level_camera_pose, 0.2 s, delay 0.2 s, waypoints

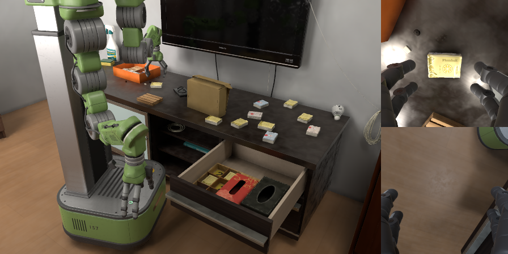R -171 725 855, 0 100 0, 24 0 97, 126, tips 18 -74 147, 18 74 147, -18 74 147, -18 -74 147. L -213 690 1986, 0 100 0, 100 0 -9, 82, tips 18 49 147, 18 -49 147, -18 -49 147, -18 49 147. Base. Camera 1271, 0 47 88, 100 0 0
R457681464500600500524500597126t500500500i500500500m500500500r500500500 L447673746500600500600500491082t500500500i500500500m500500500r500500500 B500500500

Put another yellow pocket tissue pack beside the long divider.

R457682464 L447678746500600500600500492081r500501500
